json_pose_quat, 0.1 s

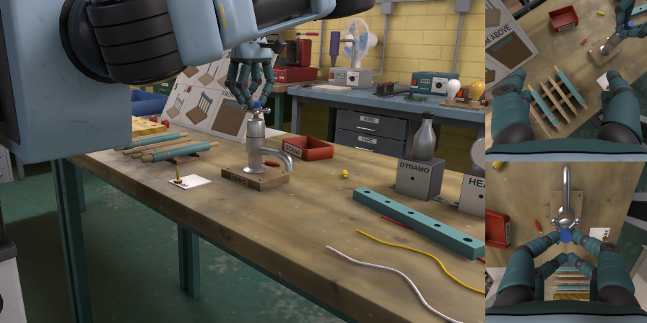R 446 -20 1036, 0 0 -100, -100 0 0, 13, tips 19 -15 131, 19 15 131, -19 8 128, -19 -5 128. L 415 209 1115, 46 -36 -81, -62 -79 0, 112, tips 19 66 131, 19 -66 131, -19 -66 131, -19 66 131. Base. Camera -170 -652 1174, 65 69 -30, 73 -68 1
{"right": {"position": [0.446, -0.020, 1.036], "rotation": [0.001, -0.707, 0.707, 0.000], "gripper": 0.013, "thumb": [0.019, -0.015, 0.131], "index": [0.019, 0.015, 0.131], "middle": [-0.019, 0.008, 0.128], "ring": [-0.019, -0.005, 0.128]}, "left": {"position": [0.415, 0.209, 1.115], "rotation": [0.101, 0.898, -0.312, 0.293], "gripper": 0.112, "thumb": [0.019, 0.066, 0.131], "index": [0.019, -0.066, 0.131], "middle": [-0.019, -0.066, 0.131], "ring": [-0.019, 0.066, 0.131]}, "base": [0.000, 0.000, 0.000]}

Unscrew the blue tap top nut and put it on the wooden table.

{"right": {"position": [0.435, -0.024, 1.037], "rotation": [0.001, -0.899, 0.439, 0.001], "gripper": 0.000, "thumb": [0.019, -0.006, 0.127], "index": [0.019, 0.002, 0.126], "middle": [-0.019, 0.002, 0.126], "ring": [-0.019, 0.001, 0.125]}}
